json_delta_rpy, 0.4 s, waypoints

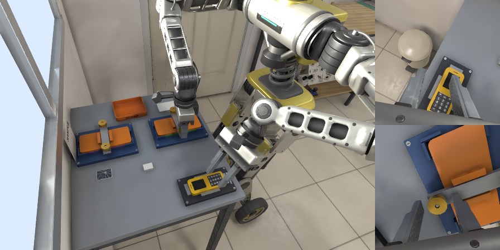R 402 49 57, 0 0 -100, -23 -97 0, 44. L 412 290 124, 56 10 -82, 19 -98 1, 38. Base. Camera 643 547 650, -32 -62 -72, -91 41 6

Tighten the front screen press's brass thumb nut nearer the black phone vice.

{"right": {"position": {"x": -0.4, "y": -0.4, "z": 6.5}, "rotation": {"roll": 0.0, "pitch": 0.0, "yaw": 0.1}, "grip": 0.45}, "left": {"position": {"x": 0.0, "y": -0.1, "z": 0.0}}}
